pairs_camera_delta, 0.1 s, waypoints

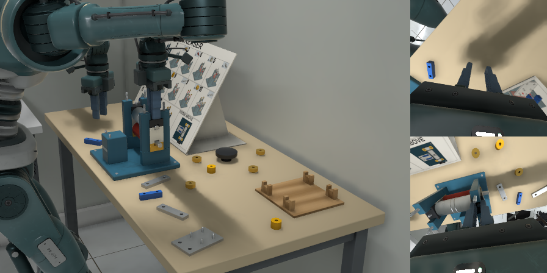R -125 -58 1366, 0 94 35, 47 31 -83, 11. L -318 -71 1672, -2 94 35, 38 -32 87, 30. Base. Camera 576, 1 -94 -35

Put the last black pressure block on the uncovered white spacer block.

R: position x=+0 y=+1 z=+0 rotation rx=+0.0 ry=-0.3 rz=+0.4 grip=+5 | L: position x=+0 y=-1 z=+0 | base forward=+1 left=+1 turn_left=+0.0
